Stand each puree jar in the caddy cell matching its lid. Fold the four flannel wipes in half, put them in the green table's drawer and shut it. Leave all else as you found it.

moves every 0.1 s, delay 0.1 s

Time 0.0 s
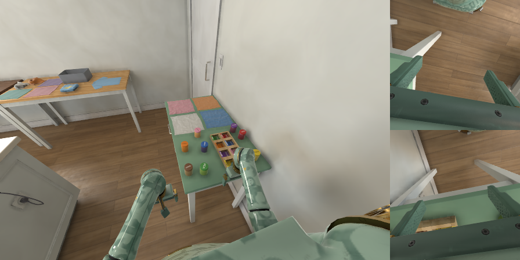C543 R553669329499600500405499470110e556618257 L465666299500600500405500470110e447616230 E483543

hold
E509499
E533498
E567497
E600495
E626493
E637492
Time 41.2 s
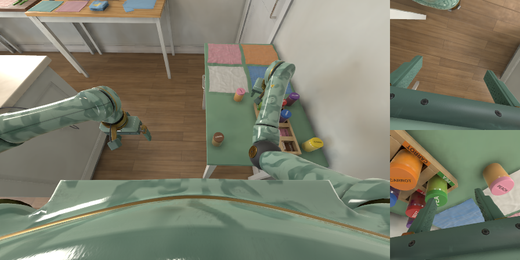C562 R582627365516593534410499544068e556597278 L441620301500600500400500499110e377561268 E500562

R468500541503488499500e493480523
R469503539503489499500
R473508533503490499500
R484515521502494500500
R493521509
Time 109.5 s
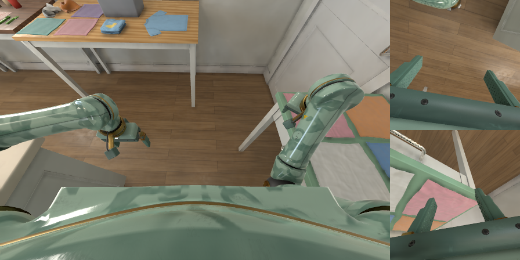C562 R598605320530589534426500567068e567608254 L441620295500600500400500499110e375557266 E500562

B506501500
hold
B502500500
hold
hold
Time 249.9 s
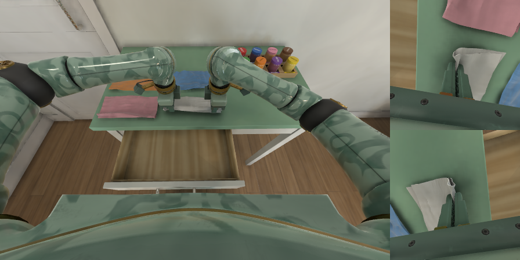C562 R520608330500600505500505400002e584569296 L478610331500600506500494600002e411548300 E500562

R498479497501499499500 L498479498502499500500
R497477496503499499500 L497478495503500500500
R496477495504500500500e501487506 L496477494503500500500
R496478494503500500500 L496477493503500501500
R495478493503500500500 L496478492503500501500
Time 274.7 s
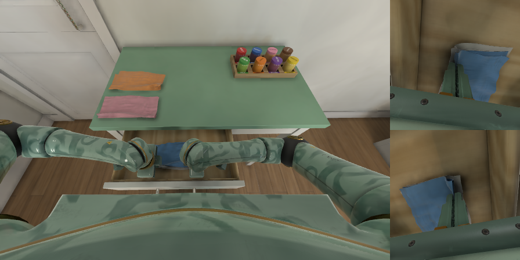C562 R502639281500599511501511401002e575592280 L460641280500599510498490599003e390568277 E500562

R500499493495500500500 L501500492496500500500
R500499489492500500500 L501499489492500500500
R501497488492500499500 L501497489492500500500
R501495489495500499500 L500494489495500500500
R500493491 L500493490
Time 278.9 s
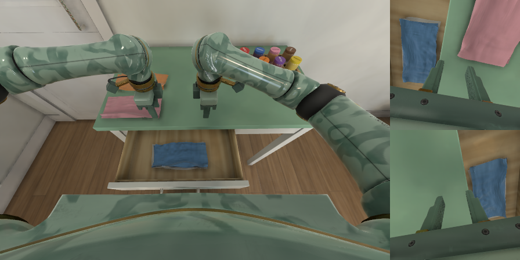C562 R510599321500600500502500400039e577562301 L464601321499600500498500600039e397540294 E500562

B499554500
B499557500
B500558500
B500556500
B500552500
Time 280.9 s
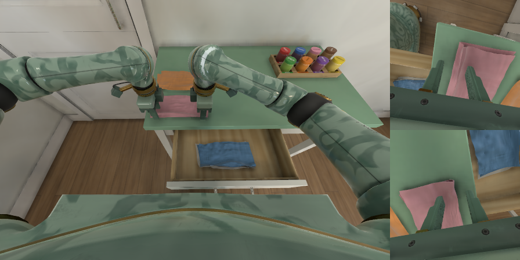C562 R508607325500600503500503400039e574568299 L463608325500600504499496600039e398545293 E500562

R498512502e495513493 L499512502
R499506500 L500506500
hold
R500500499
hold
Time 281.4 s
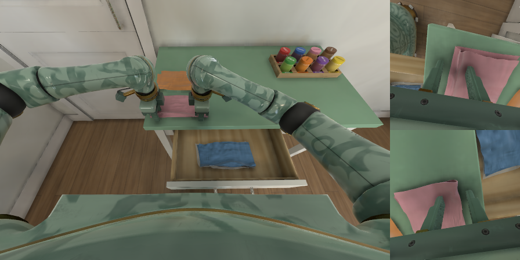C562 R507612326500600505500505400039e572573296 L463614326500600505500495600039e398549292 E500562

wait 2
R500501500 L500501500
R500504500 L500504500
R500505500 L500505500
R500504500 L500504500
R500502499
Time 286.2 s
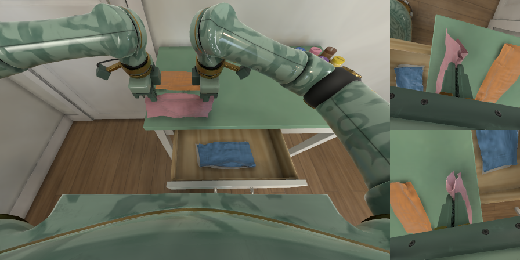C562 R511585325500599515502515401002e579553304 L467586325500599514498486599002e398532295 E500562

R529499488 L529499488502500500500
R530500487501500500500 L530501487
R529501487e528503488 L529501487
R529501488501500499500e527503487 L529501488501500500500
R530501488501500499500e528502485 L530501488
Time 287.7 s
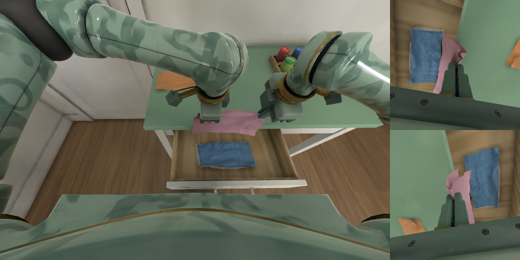C562 R555586308499598521502521402002e621553277 L511587307499598520498480598002e440525307 E500562

hold
hold
L500500499
R500499499
hold
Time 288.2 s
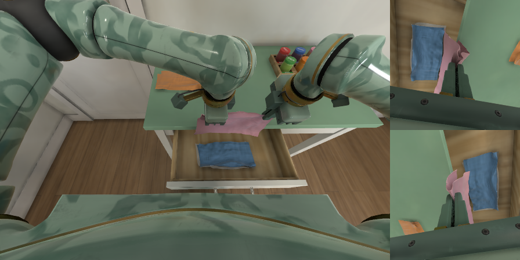C562 R557586307500598521502521402002e623553274 L513587306500598521498479598002e442525307 E500562

hold
hold
hold
hold
hold
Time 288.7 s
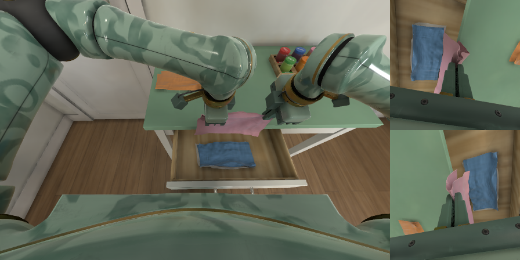C562 R557585307500598521502521402002e623553274 L514587306500598521498479598002e442525307 E500562

R500504499 L500504499
R500509498 L500509498
R500516496e499514494 L500515496
R500520495e499517492 L500519496
R500522495e499518490 L500522496
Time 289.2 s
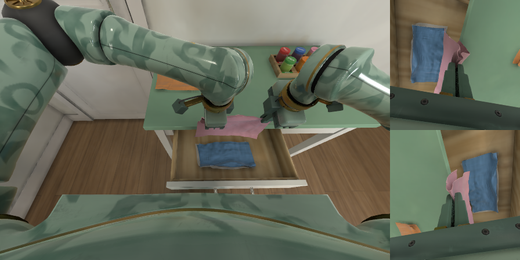C562 R557590306500598521502521402002e624555273 L514591305500598521498479598002e443527307 E500562

R500521496 L501523496
R500521498502500500500 L500522497502500501500
R500521500504500500500 L500521500504500501500
R500520502506500500500 L500520503506500500500
R500519503508500500500 L499519505508500500500
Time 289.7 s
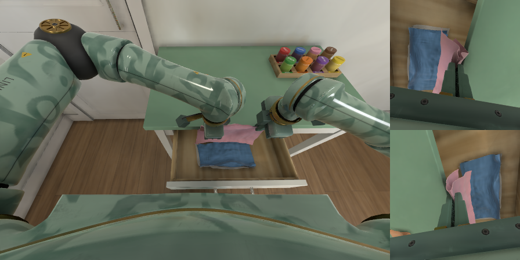C562 R557602305500597524502524403002e623564267 L514603304499597524498476597002e445535307 E500562

R500519505509500500500 L499519505509500500500
R500519505509500500500 L499519505509500500500
R500519505509500500500 L500520505508500500500
R500519505508500500500 L500518506508500500500e504516498
R500515504507500500500 L499515505507500500500
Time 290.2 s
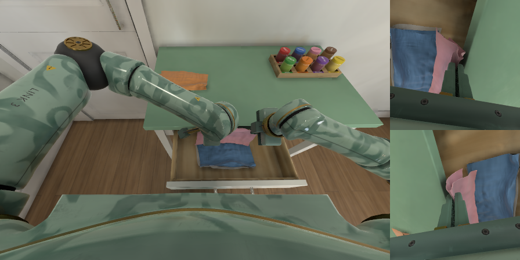C562 R557612308500592538502538408002e623572259 L514613307499592538498462592002e447541307 E500562

R500511503505500500500 L499511503505500500500
R500505501503500500500 L500505501503500500500
hold
R500499500
hold
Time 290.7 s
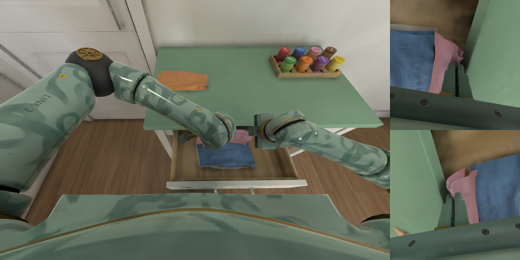C562 R557616309499590544501544410002e623575255 L514617308499590544498456590002e448546306 E500562

hold
hold
hold
hold
hold
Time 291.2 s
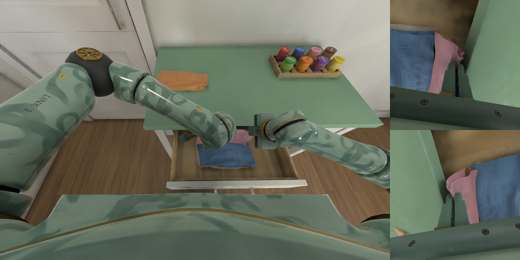C562 R557616309499590544501544410002e623575255 L514617308499590544498456590002e448546306 E500562

R499502500501500500500 L499503501501500500500
R499505501 L499506501
R499509500502499500500e498507493 L500509500502500500500
R500511499503499500500 L500511499
R500510492501500500500 L500510492500500500500
R500507485497500500500 L500507485498500500500
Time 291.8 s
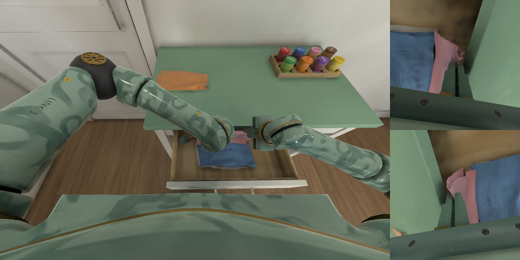C562 R557619309499589546502546411002e623577253 L514621308499589546498454589002e449548306 E500562

R500505481495500499500 L501505481496500500500
R501504480495500499500 L501504480495501500500
R501505480494500500500 L500506480494500500500
R501507481493500500500 L500507481493500500500
R500509482493500500500 L500509482493500500500
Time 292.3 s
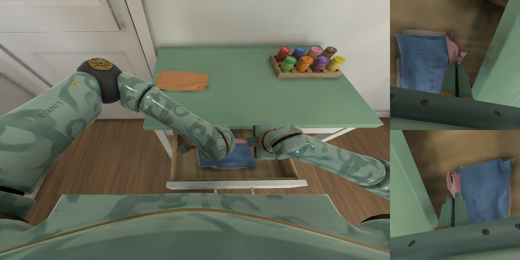C562 R557622300499592539502539408002e624577250 L514624299499592539498461592002e451550305 E500562

R500511483493500500500 L500511483492500500500
R500511483492500500500 L500512483492500500500
R500512483491500500500 L500511483492500500500
R500512484492500500500 L500512485493500500500
R500512486493500500500 L500512486493500499500
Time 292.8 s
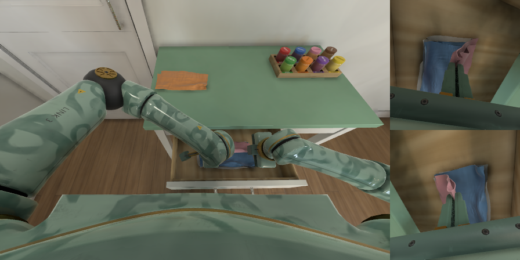C562 R557628291500596526502526404002e624577249 L514630290499596527498473596002e451555304 E500562

R500512488494500500500 L500513488494500499500
R500513488494500500500 L500513488494500500500
R500513488494500499500 L500513488494500500500
R501512488494500499500 L500512488494500500500
R500510491496500500500 L500510491495500500500
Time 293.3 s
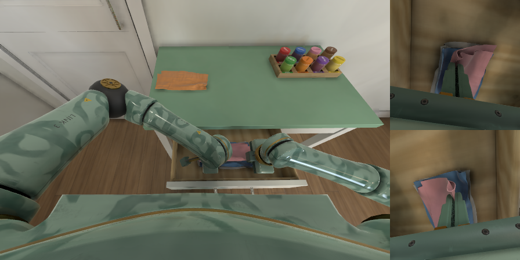C562 R557635285500599515502515401002e624578247 L514636284500599516498484599002e450561302 E500562

R500507493497500500500 L500507493497500500500
R500504496498500500500
R500501498 L499501498499500500500
hold
hold
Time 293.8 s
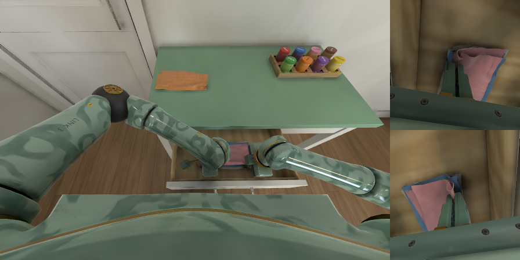C562 R557638282500599510502510401002e623579246 L514640281500599511498489599002e449564301 E500562

hold
R500499498500500500515 L500499499500500500515
R500499496499501500516 L500499496499500500516
R500499492495501500500 L500499492495500499500
R500498489492500500517 L501499488492500499500
R500496488493500500500 L500497488493500500500
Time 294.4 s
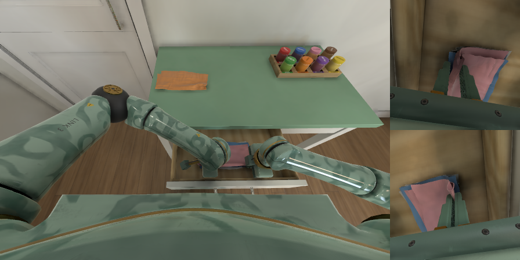C562 R557638280500600508502508400002e623579247 L514639279500600507498493600018e449564301 E500562

R501494489496500500518 L501494489496500500500
R501492490498500500500 L501491490498500500500
R500489493499500500505 L500489493499500500507
R499483501 L499483501
R500477510500500500503 L499477509500500500505
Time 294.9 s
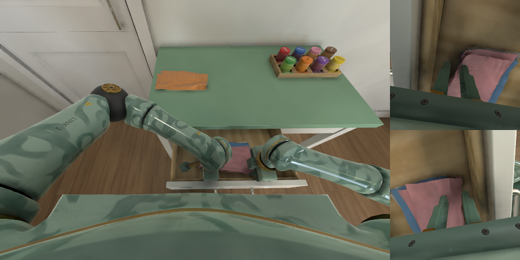C562 R558635275500600501502501400025e625577247 L514637274500600500498500600018e449563301 E500562

R499475520 L499474519
R499475527 L499475525
R498476531 L499476529e490484505
R499476533500500500505 L499476531500500500505
R499476534 L499476532
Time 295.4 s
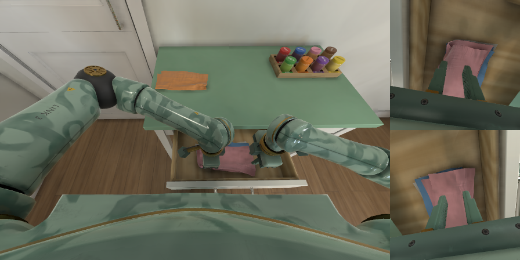C562 R557624284500600500502500400028e624573257 L514625282500600500498500600028e445554305 E500562

R499478532 L499477531
R499486520 L499486519
L500494507
R499499500 L500499500
hold
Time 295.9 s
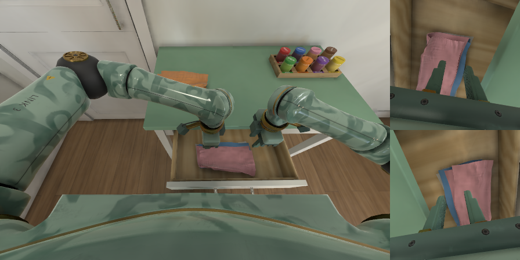C562 R557614298500600500502500400033e621569266 L513616296500600500498500600033e442547306 E500562

R499498500 L499499500500500500503
R497491502 L496492502
R493482506500500500506 L492482505500499500503
R486472512 L486472511
R480468518 L480467517
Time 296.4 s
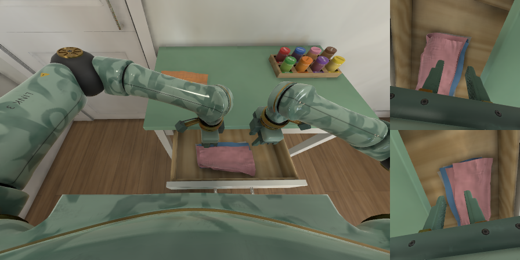C562 R556612299500600500502500400033e620568269 L512613297500600500498500600039e440545307 E500562

R476473525e477488535 L476472525
R473483531e471494533 L472482531
R472492535e468500530 L471492536
R471497538 L471497538
R471500538 L471499539
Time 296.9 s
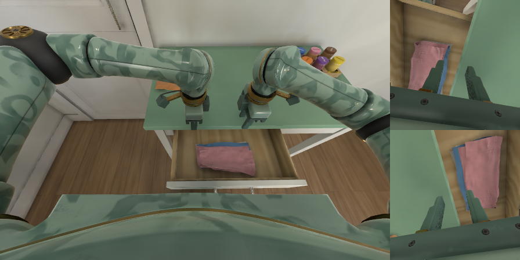C562 R543600313500600500502500400039e608563286 L499601311500600500497500600039e427537306 E500562

R471500538 L471499539
R472500538 L471500538
R472500538e460504516 L471499538
R472500538e458504514 L471499538
R471501537e456502513 L471499539
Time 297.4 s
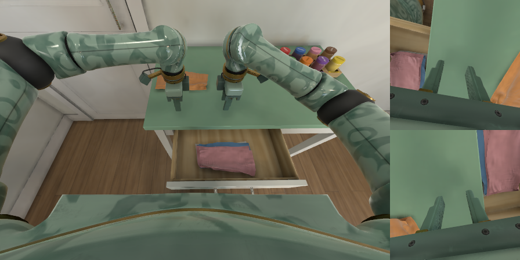C562 R528599332500600499502499400039e589563297 L484601331500600499497501600039e417539303 E500562

R471501537e454499511 L472500538
R472500538e452496509 L472499538
R472500538 L472498538
R473501537 L472499537501500500500
R477501530 L477500530
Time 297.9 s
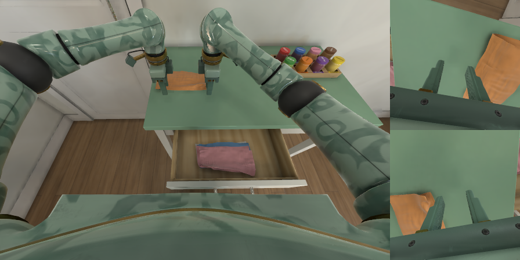C562 R513599352500600499502499400039e564561303 L469601351500600499497501600039e416541303 E500562

R484500522501500500500 L484499522
R492500512 L493499512
L498499504501500500500
hold
hold
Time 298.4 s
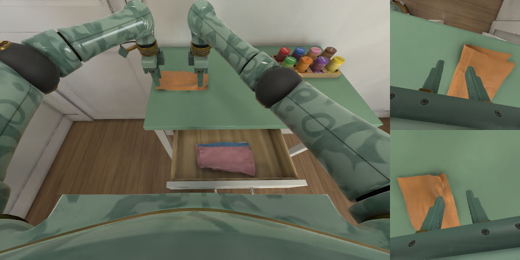C562 R506600361500600499502499400039e549554304 L462601361500600500497500600039e418542303 E500562

hold
hold
R501500499
R501500499
hold
hold
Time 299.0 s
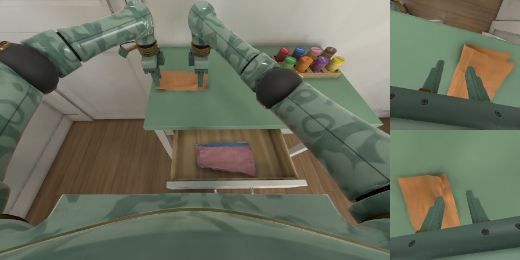C562 R506600361500600500502500400039e549554304 L462601361500600500497500600039e418542303 E500562

R500504501501500501500 L500503501
R500508504502500502500 L501508504501501500500
R500514506503501504500 L502514506502501500500
R500517508503501505500 L502517508503501500500
R499519509504501505500 L502520508503501500500
R499519508504500504500 L502519508503501500500
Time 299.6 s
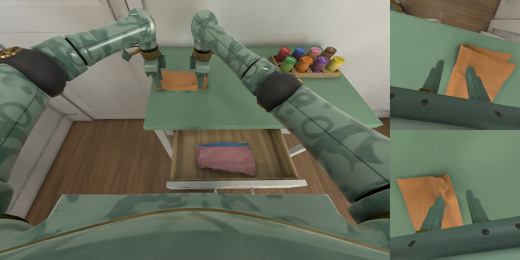C562 R506605364496600503501503400039e551557303 L462606364500600502499498600039e420545304 E500562

R499515505503500503500 L501516505
R500511502 L501511502
R500506500 L500506500501500500500
hold
hold
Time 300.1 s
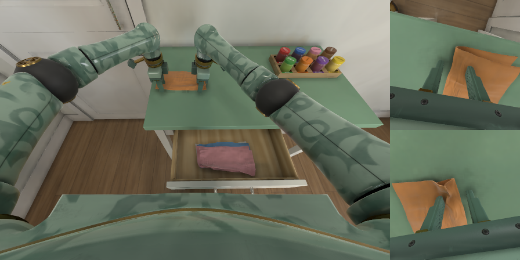C562 R506613366491599507500507400039e551560302 L463614366500600505500495600039e423549303 E500562

L500499500
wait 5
R499498499 L500498499
hold
hold
R500500500
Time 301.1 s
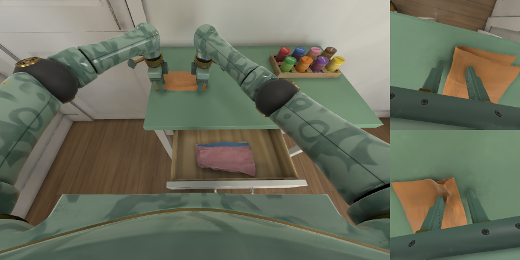C562 R505612366491599507501507400039e551560302 L463614366500600505500495600039e422549303 E500562

hold
R500501500 L500501500
R500502499 L500503500
R500504499 L501505499
R500505499 L501505499
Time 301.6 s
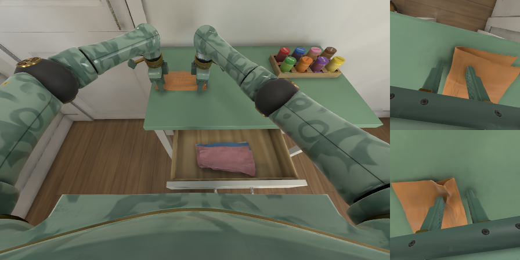C562 R505613366491599507500507400039e551560302 L463614366500600505500495600039e423549304 E500562

R500504499 L500504499
hold
L500501500
hold
hold
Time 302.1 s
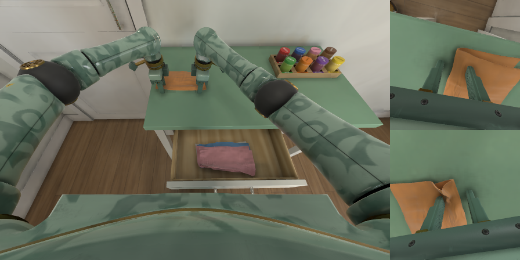C562 R505614367491599507501507400039e550561302 L463616366500600505500495600039e423550304 E500562

R500502501500500500494 L500500501500500500494
R500502502500500500487 L500500503500500500487
R500502504 L500500504
R501502504500500500493 L500500504500500500493
R501502505 L500500504
